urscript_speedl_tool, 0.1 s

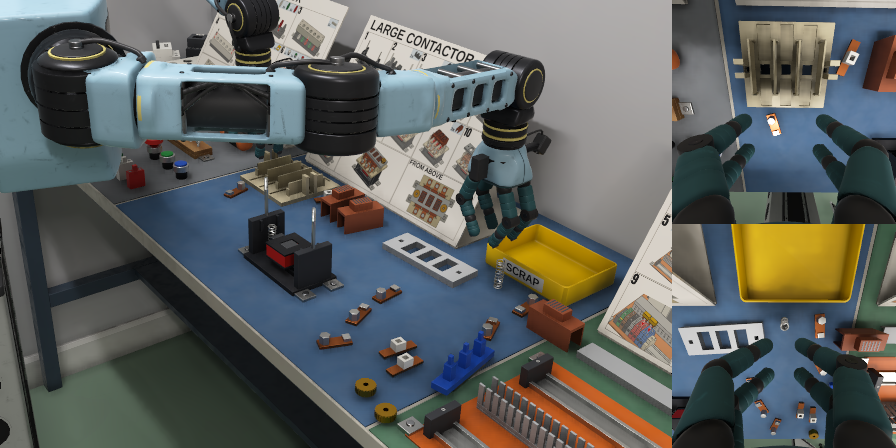R 238 576 1088, 1 100 0, 61 0 -79, 22, tips 19 -19 131, 19 19 131, -19 19 131, -19 -19 131. L -125 580 1404, 1 100 0, 60 0 -80, 66, tips 19 41 131, 19 -41 131, -19 -41 131, -19 41 131. Base. Camera 681, 1 47 88, 100 -3 0

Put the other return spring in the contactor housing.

speedl(in_tool([0.033, -0.001, 0.017, 0.01, -0.02, 0.00]), a=5) # right
rq_move(204) # right
set_thumb([0.000, 0.000, 0.000]) # right
set_index([0.000, 0.000, 0.000]) # right
set_middle([0.000, 0.000, 0.000]) # right
set_ring([0.000, 0.000, 0.000]) # right
speedl(in_tool([0.033, -0.001, 0.015, 0.01, -0.02, 0.00]), a=5) # left
rq_move(103) # left
set_thumb([0.000, 0.000, 0.000]) # left
set_index([0.000, 0.000, 0.000]) # left
set_middle([0.000, 0.000, 0.000]) # left
set_ring([0.000, 0.000, 0.000]) # left
set_base([0.012, 0.005, 0.00])
